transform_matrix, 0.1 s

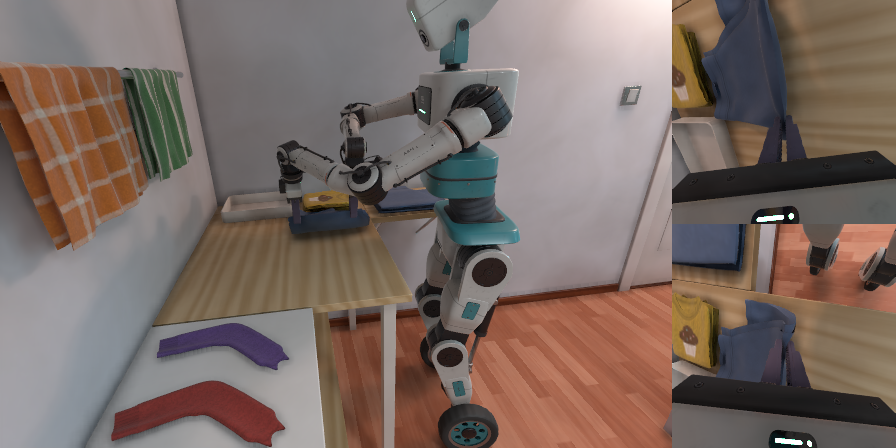R 366 -56 869, 6 -33 -94, -17 93 -33, 9. L 559 -18 869, 6 -32 -95, -17 93 -32, 8. Base. Camera 343 1086 1322, 7 -92 -40, -100 -5 -6
right matrix: -0.984 -0.171 0.059 0.366 -0.181 0.928 -0.326 -0.056 0.001 -0.331 -0.943 0.869; gripper: 0.009
left matrix: -0.984 -0.168 0.062 0.559 -0.179 0.931 -0.318 -0.018 -0.005 -0.324 -0.946 0.869; gripper: 0.008
base: 0.000 0.000 0.000

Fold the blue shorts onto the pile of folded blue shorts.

right matrix: -0.983 -0.174 0.060 0.367 -0.184 0.930 -0.319 -0.055 0.000 -0.325 -0.946 0.889; gripper: 0.006
left matrix: -0.983 -0.173 0.059 0.561 -0.183 0.933 -0.311 -0.016 -0.001 -0.316 -0.949 0.889; gripper: 0.005
